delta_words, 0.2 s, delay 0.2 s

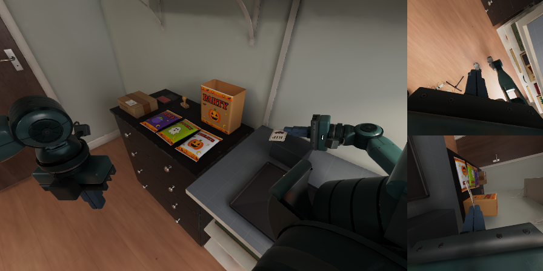R 300 372 507, -79 29 54, -26 -96 14, 0. L -229 346 212, 0 100 1, 100 0 0, 0. Base. Head -39 38. Camera 1366, 0 61 79, 100 0 0

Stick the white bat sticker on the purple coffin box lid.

R left 109 up 13 near 35 tipnear 3 ccw 15 tipright 5 L right 0 tipaway 0 open 5 B500500500
